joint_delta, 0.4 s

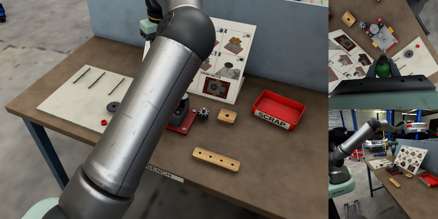R joints 20 50 60 73 -43 80 -16, 637 127 244, 0 0 -100, -80 60 0, 33. Torso joints 587. Camera -47 -217 741, 64 31 -70, 43 -90 -1

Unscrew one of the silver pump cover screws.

R458457398500584465981467 T501
